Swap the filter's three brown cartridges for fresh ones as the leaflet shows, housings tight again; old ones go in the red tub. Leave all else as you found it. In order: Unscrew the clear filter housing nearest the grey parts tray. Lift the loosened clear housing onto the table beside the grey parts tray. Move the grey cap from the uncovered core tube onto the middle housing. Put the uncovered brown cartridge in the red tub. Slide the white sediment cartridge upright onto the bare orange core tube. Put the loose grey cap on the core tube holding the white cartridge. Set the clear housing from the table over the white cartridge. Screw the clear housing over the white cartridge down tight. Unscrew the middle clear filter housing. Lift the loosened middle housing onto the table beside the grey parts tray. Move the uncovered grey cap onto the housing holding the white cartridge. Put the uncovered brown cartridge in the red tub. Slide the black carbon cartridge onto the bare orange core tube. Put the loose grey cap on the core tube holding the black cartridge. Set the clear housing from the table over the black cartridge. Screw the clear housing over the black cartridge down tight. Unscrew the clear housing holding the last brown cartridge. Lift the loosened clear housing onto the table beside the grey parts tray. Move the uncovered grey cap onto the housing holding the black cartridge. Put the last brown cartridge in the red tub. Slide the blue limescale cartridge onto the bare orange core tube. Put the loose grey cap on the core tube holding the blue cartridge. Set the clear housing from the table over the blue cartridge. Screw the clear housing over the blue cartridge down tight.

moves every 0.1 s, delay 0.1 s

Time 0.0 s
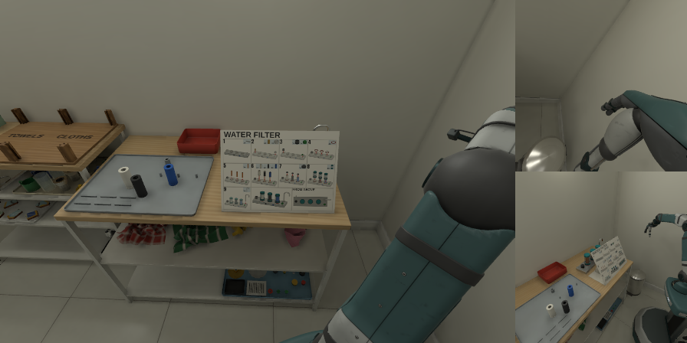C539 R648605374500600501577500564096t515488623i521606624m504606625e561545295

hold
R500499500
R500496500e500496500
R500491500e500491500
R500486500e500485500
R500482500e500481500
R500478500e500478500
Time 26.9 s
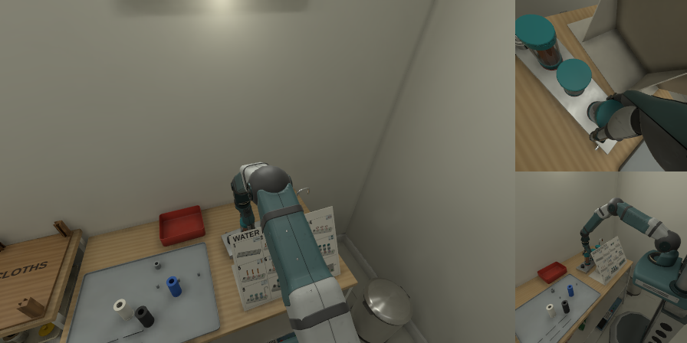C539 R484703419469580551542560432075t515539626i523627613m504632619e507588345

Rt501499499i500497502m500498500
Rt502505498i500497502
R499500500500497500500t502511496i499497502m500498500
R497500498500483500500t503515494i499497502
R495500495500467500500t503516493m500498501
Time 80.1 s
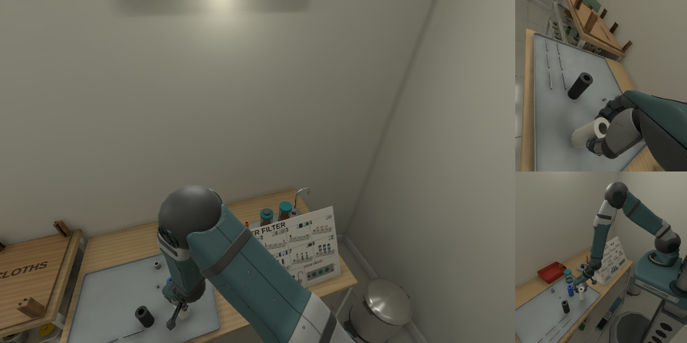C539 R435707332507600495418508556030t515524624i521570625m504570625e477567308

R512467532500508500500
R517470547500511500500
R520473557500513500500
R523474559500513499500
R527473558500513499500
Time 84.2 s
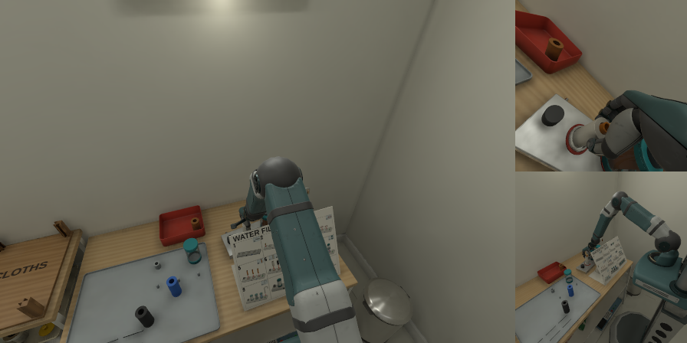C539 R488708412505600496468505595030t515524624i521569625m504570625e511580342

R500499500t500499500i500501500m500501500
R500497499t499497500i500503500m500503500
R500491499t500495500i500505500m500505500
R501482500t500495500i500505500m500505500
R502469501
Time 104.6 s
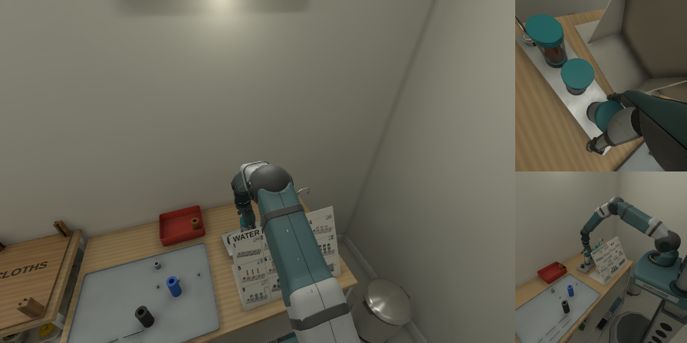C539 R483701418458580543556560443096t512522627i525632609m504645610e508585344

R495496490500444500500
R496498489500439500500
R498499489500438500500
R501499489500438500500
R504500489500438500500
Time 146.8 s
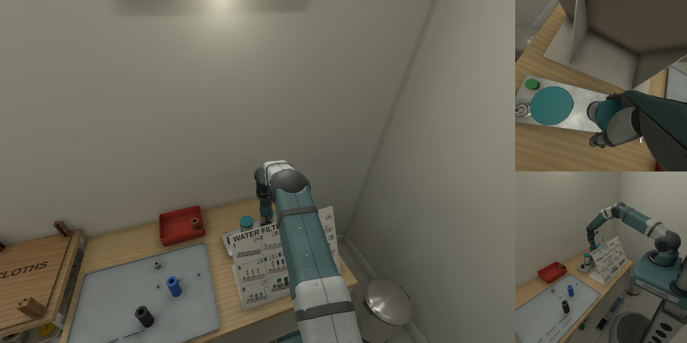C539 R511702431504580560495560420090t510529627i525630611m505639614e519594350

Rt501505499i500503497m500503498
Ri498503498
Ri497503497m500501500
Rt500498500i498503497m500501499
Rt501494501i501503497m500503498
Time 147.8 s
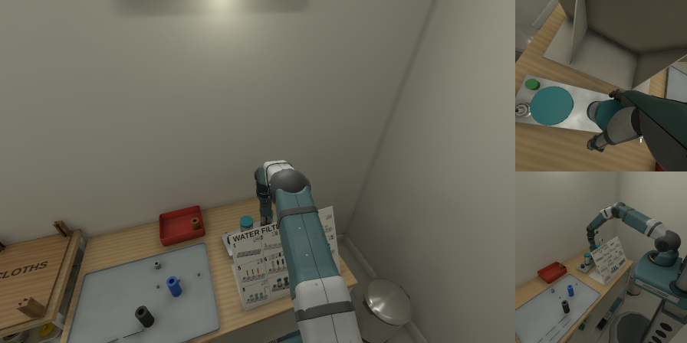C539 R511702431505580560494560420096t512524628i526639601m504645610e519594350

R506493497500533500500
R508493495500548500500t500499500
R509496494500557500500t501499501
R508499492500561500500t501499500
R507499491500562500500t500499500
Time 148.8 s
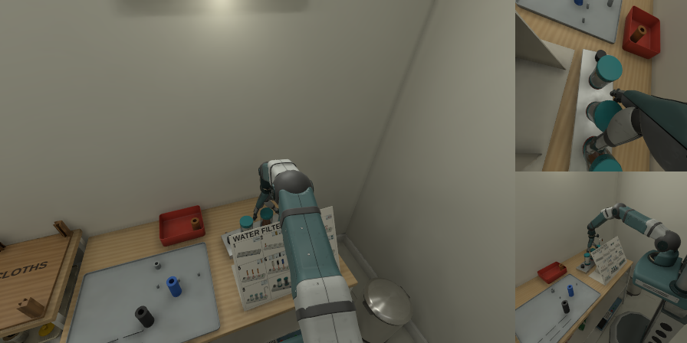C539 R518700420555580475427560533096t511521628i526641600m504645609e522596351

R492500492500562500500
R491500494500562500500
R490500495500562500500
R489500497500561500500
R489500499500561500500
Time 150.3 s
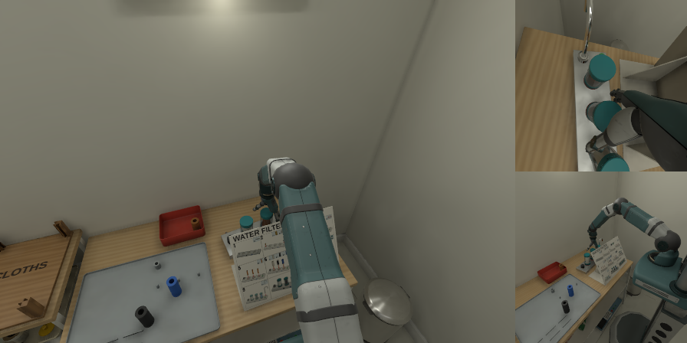C539 R504700427450580533567560457096t512521628i526641600m504645609e520589348

R506507508500553500500
R506506506500542500500
R504503503500524500500
hold
R500500500500501500500
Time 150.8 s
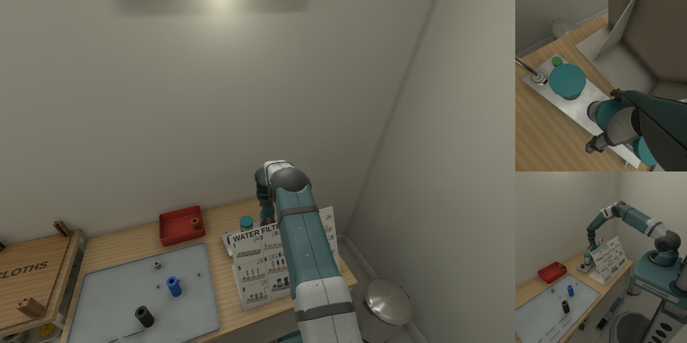C539 R508702431477580556530560426096t512521628i526641600m504645609e519593349

hold
Rt505497500i499497504m500492506
Rt504497500i498498503
Rt500497500i498497503m500492506
Rt498507500i499494505m500492505
Rt500518498i499494506
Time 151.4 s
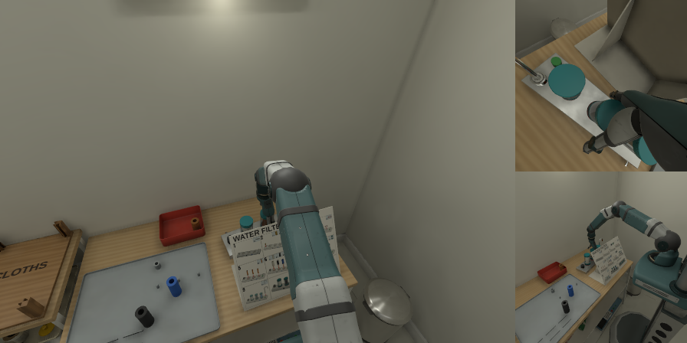C539 R507702431477580556530560426096t514519628i524637604m505636616e519593349

Rt501518499i500493506m500495503
Rt501514498i500493506m500496502
Rt501508498i500493505
Rt499499500i499493505m499497501
Ri499494504
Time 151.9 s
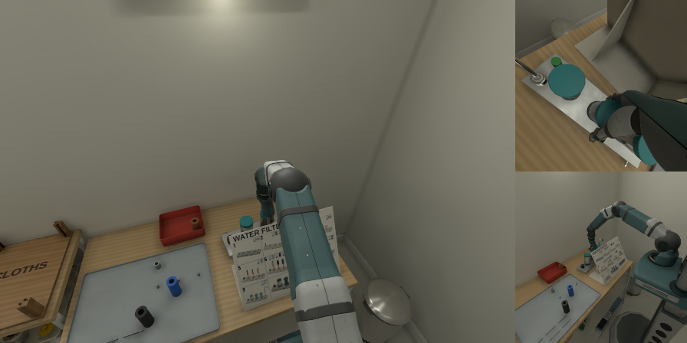C539 R507702431477580556530560426074t515539626i524626613m505630619e519593349

Rt495498500i499495503m499497501
Rt494502499m499497501
Rt495503498i499497502
R499499501500497500500t498502499m500498501
R497499499501483500500
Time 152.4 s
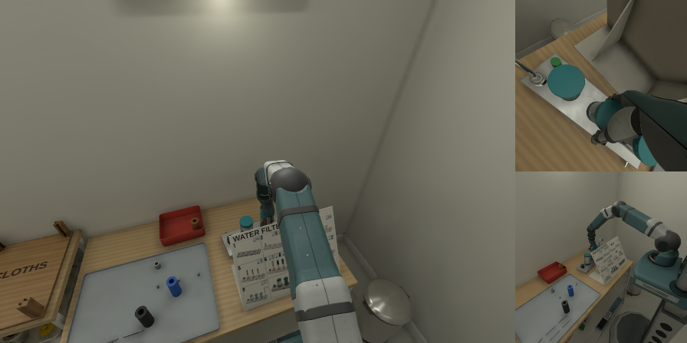C539 R508702430477580555531560426074t509537626i523625614m503628620e519593349

R494499498501467500500
R492499495500452500500t502500500m502501500
R492500493500443500500t503499500
R493500490501438500500t504499500m503501500
R495499489501437500500t502498500m501500500
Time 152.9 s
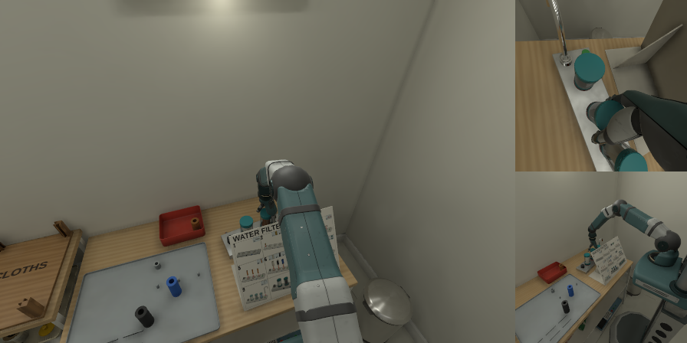C539 R503702426446580527572560464075t511537626i522625615m505629620e520590349

R498499488500437500500t499499500m499499500
R500500488500437500500t498499500
R503500489500438500500t498500500
R506499489500438500500
R508499490500437500500
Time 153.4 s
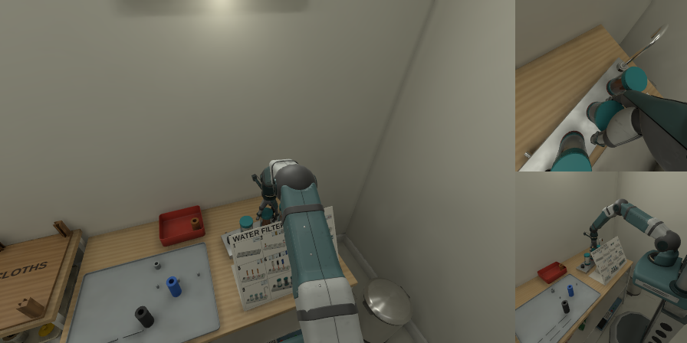C539 R504702418451580465564560547076t510535626i522624615m504628620e522591349

R509499492500437500500
R511500495500437500500
R512500497500437500500
R513499500500437500500
R512499502499438500500
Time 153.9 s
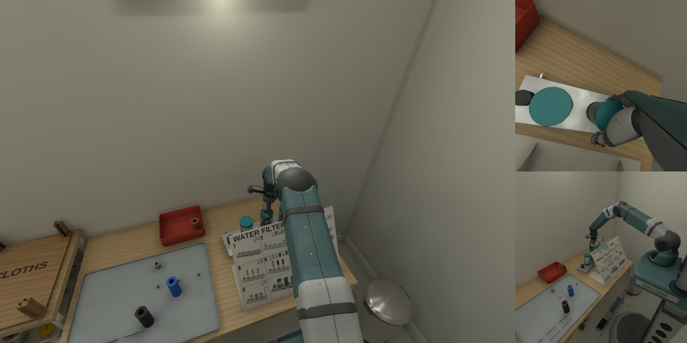C539 R512702415510580441487560579076t510535626i522624615m504628620e523594350

R511500505499437500500
R510500507500438500500
R509500509500438500500
R507500510500438500500
R504500511500437500500
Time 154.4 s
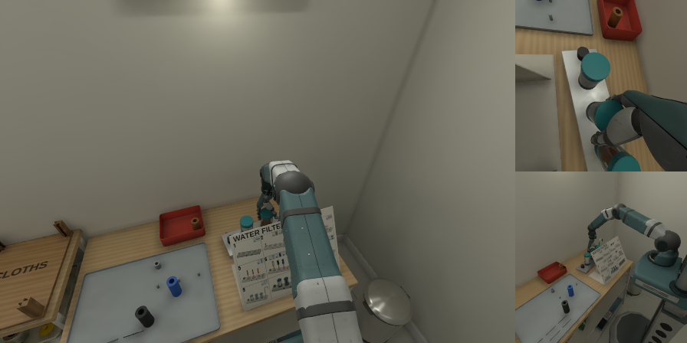C539 R518702421557580481424560525076t510535626i522625615m504628620e521597351

R501500512500437500500
R499500512500437500500
R497500511500437500500
R494500510500438500500
R492500509500439500500
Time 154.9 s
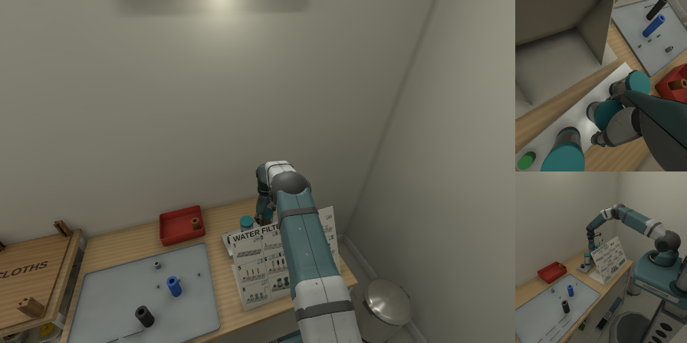C539 R517702428543580542443560444076t510535626i522625614m504629620e520596351

R492500506500446500500
R493499504500458500500m499500501
R494500503500475500500
hold
Rm500499500
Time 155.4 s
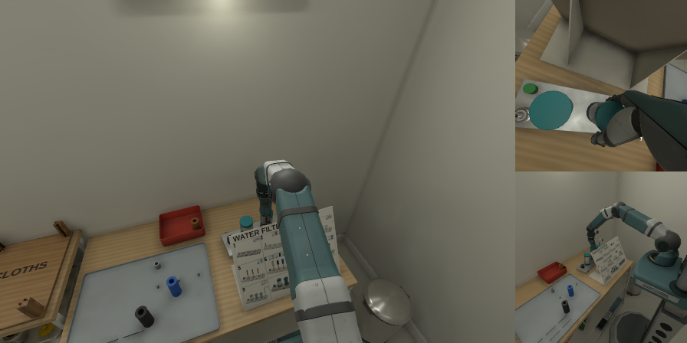C539 R511702431505580559494560420076t510535626i522624615m503629620e519594350

R500500502501499500500
hold
hold
Rt504501500i501504497m501507496
Ri502503498m501508495
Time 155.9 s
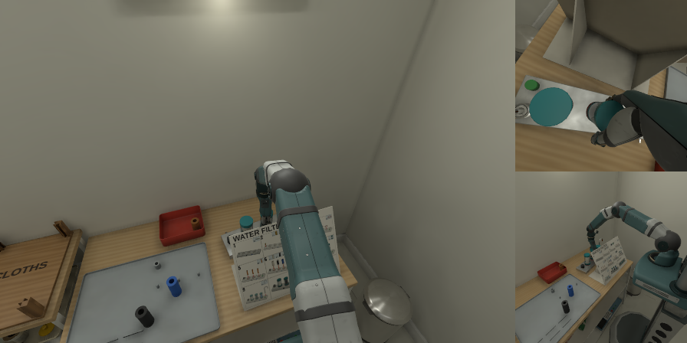C539 R511702431504580560495560420076t510535626i522625615m504629620e519594350

R500500502i503503498m501508495
Rt502501500i503503498m500507496
Ri502503498m500505497
Rt501501499i500503497m500504497
Rt500499499i498503497m500504497
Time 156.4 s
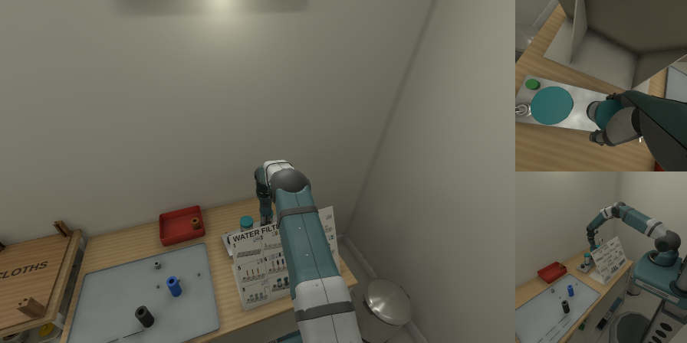C539 R511702431504580560495560420083t515537626i526630611m504640613e519594350

Rt500499500i497503497
Rt500499500i496503497
Rm500502499
Rt499498500i499503497
Rt499497501i502503498
R500499500500503500500t499496501i504503498
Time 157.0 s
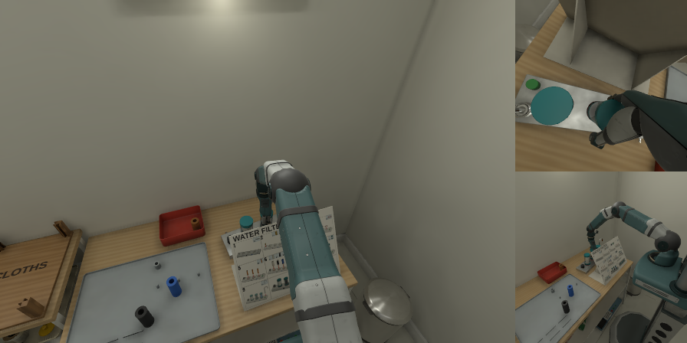C539 R511702431504580560495560420089t514534625i522630610m504646610e519594350

R503496499500516500500t499496501i506503498
R506494497500532500500t499495501i503503498
R508494496500546500500t499495501i500503498
R509495494500555500500t499495501i499503497
R508498493499559500500t499495500i499503497
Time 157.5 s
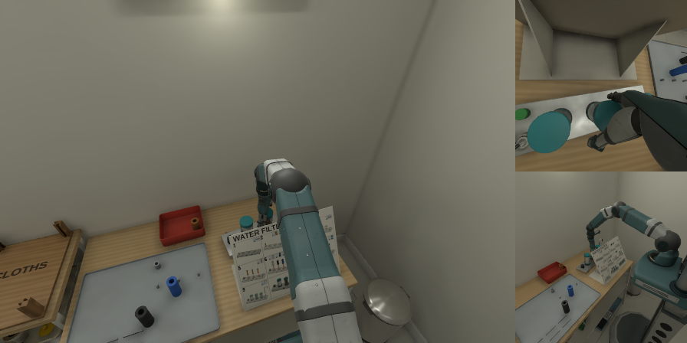C539 R515699429537580548451560437096t513527627i526634607m504646610e519594350

R507500491499560500500t499495500
R505501490500560500500t499496500
R503499489500559500500t500497500
R501500489500559500500i500503497
R498501489500560500500
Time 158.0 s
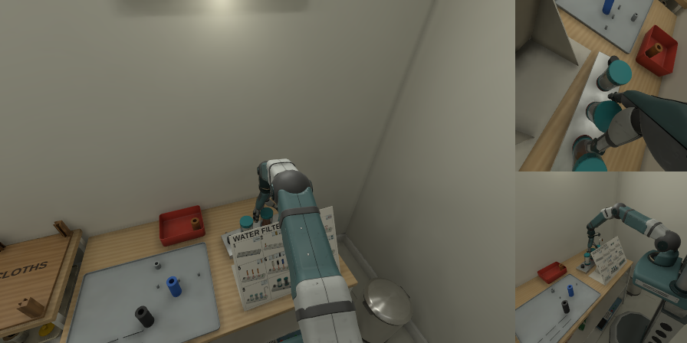C539 R518699422560580491421560511096t512522627i525635606m504646610e521596351

R496503489500560500500t501499501
R494504490500558500500i501503497
R494505493500550500500
R495505495500540500500t499499500
R497504497500523500500i500503497
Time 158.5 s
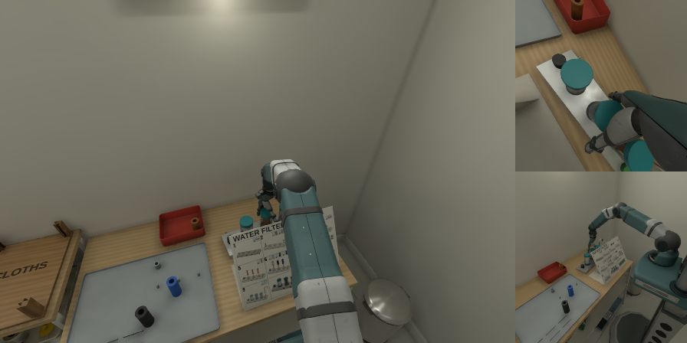C539 R515701416529580447462561570096t513520628i526637604m504646610e523595351

R498501499500509500500t499500500
Ri500503497
Ri500503497
Rt506497500i499497503m500495504
Rt504497500i498494506m500492506
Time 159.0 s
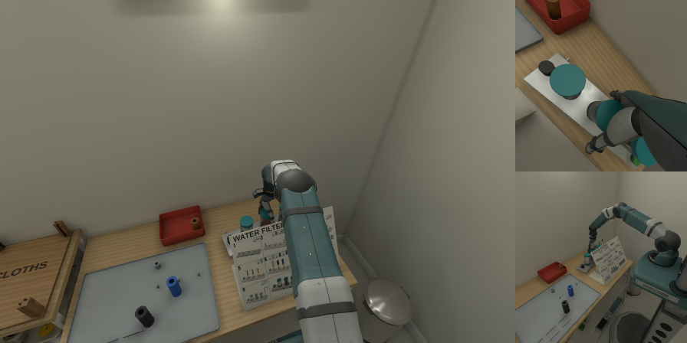C539 R514702415524580445468561573096t513520628i526640601m504644611e523595351

Rt500498500i498494506m500492506
Rt497508500i499493506m500493505
Rt499518498i499493505m500494503
Rt501518498i499494505m500496502
Rt502515498m500497502
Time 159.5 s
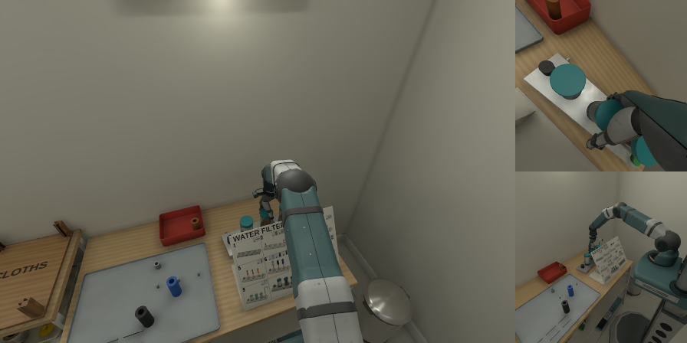C539 R514702415525580445468561573082t514533627i523628612m504633618e523595351

Rt502510498i500497503m500496502
Rt501505499i500494504m500497501
R501500499t500502499i500493505
Rt500504498m500499500
Rt501507497
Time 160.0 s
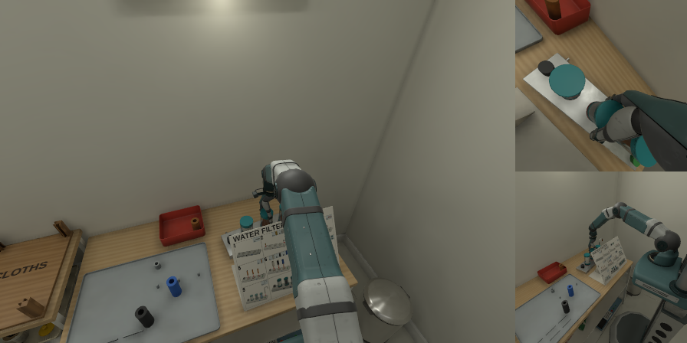C539 R514702415525580445468560573072t515540625i524625614m504629620e523595350

Rt499506498i499495503
R501500499500497500500
R503500501500484500500t499504499m499498501
R506500503500468500500
R507499506499454500500
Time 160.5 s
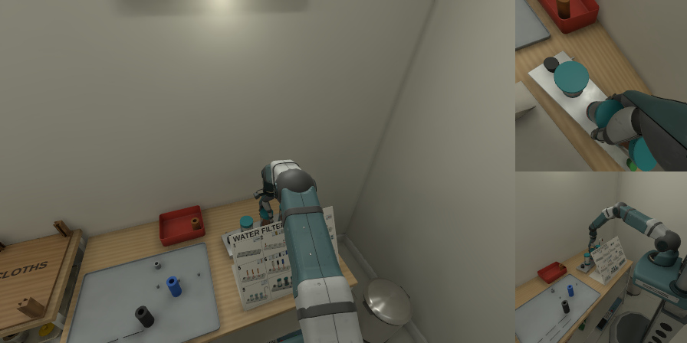C539 R516702416536580452452560564071t514541625i523625614m504629620e522595351

R507499508499445500500
R506500510500441500500
R504500511500440500500
R502499512500441500500
R499499512499440500500
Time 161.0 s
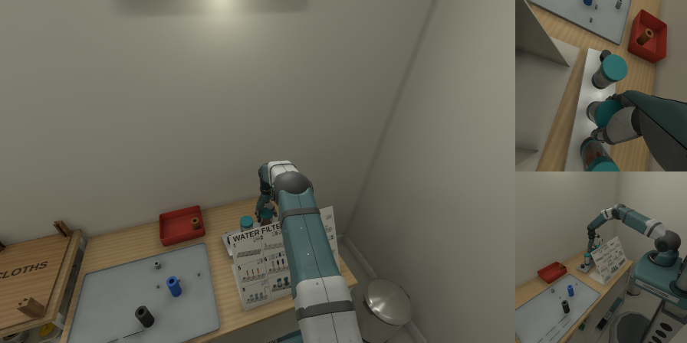C539 R519702424560580505420560493071t514541625i523625614m504629620e521597351

R497499511500441500500
R495499510500441500500
R492498509500441500500
R490497508500442500500
R491497505500449500500
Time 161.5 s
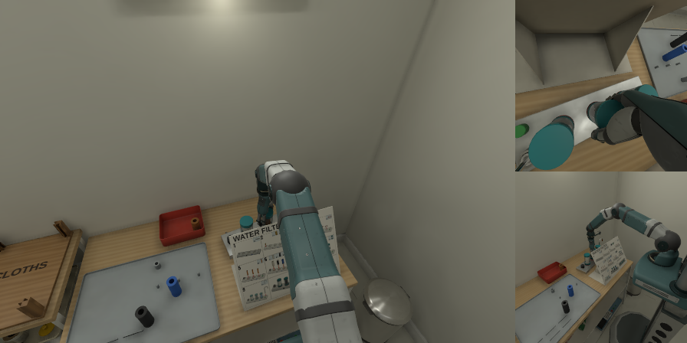C539 R514701430526580554466560428070t514541625i523625615m503628620e519595350

R493497502500460500500
R495498501500477500500
hold
hold
R500499500500500500500
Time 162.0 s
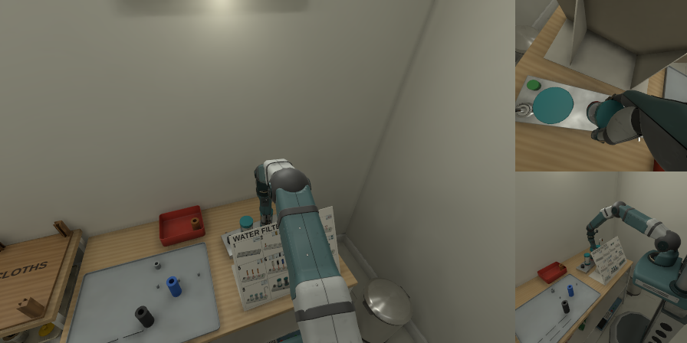C539 R511700431504580560495560420069t514541625i523624615m503628620e519593350

hold
R500498499
R500491499499500500500
R499481499497500500500
R499468499
R500459499
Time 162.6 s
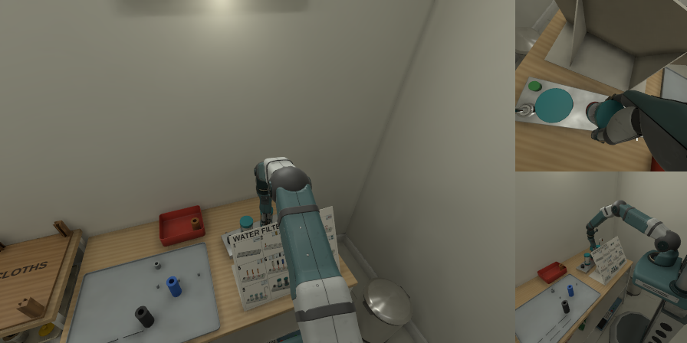C539 R511695431504581558495558419069t514541625i523624615m503628620e519590348

R500453500
R498454499
R488463495500498500500
R476475490500495500500
R459487483499492500500
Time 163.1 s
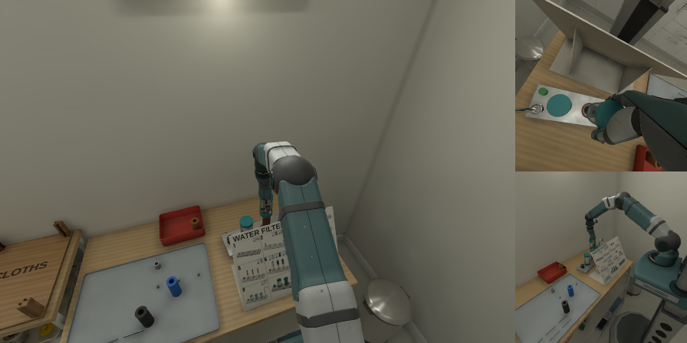C539 R508674429503581558497558419069t514541625i523624615m503627620e517578342

R447495478499489500500
R441499475500488500500m501501500
R440500475500488500500
R440504475500488500500t499505498
R442509476500488500500
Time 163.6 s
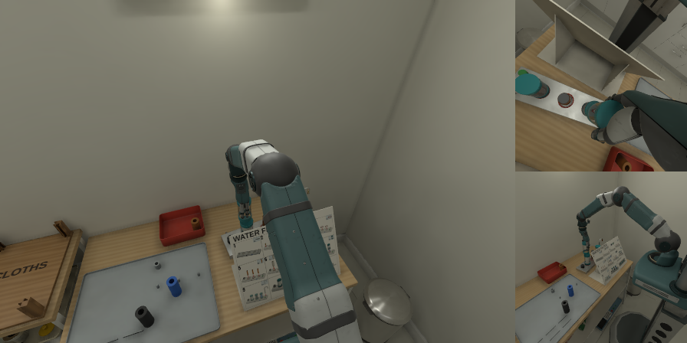C539 R480672418492582557512558419070t513541625i523624615m504628620e504574336

R444518476500489500500t499504499
R447526477500489500500
R449533478500489500500
R450534479500489500500
R450535478500490500500
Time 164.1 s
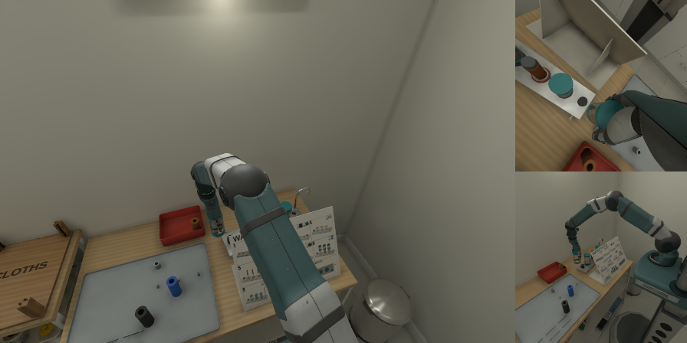C539 R451684406481582555528558423070t512541625i523624615m504628620e490582333

R450535478500490500500
R454537480500491500500
R461538484500493500500
R477535490500496500500
R492529496
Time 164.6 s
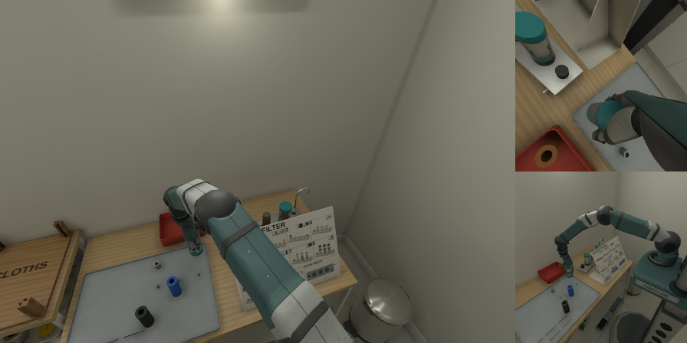C539 R428703396474582551539557428070t512541625i523624615m504628620e477599331

R500520500501499501500
R501514500
R500507500
R500502500
hold
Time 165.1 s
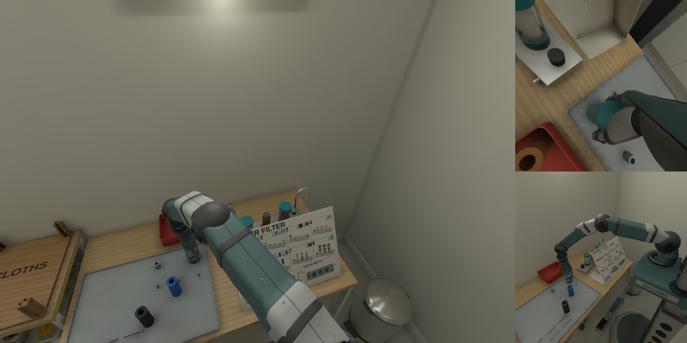C539 R427711395472581551540558429070t512541625i523624615m504628620e476604332

hold
Rt499487503i501503498m500508495
Rt499482503i502503498
Rt499483502i503503498m500508495
Rt501496500i502503498m500507495
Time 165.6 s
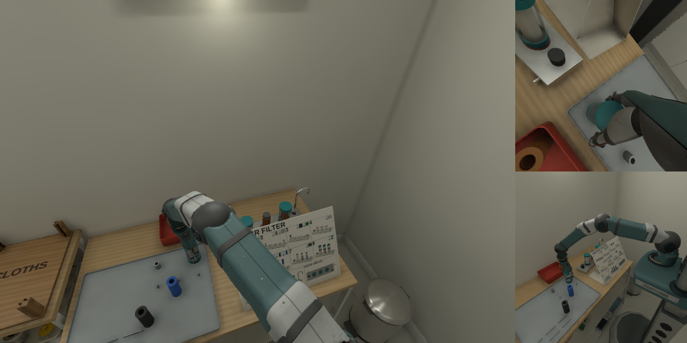C539 R427711396472581551540558429091t511526628i525627613m504636616e476604332

Rt502503500i500503498m500506496
Ri499503498m500505497
Rt501502500i499503498m500503498
Rt500497500i500503497m500503498
Rt499494500i500503497
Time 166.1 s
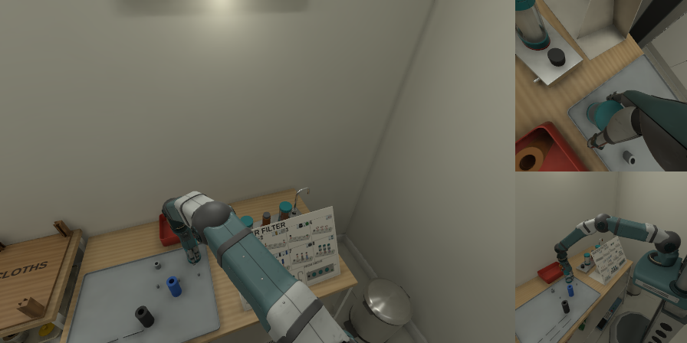C539 R427711395472581551540558429095t513527628i525631610m504644610e476604332

Rt499494500
Ri501504496
Rt500498500i501505496
R500498500t502508499i501508492
R500489500
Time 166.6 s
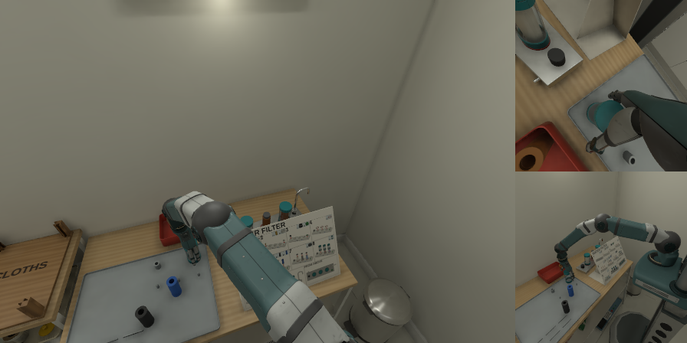C539 R427711395472581551540558429096t512523627i526639603m504645610e476603332

R500477500
R500462500501500501500t500503500i500503496
R500454500t500501500
R501459500501500501500
R501472500501500501500
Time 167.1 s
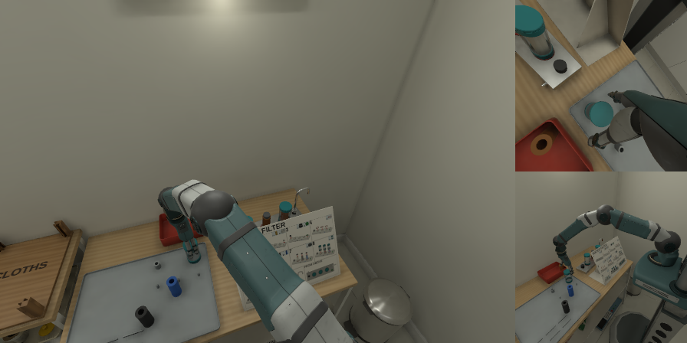C539 R427693396471580552539560430096t513530627i526639602m504645610e479590329

R500486500t500499500
hold
hold
hold
R508500503501509501500t502474498i496469520m500450516
R516500505503520503500i495455523m500449516
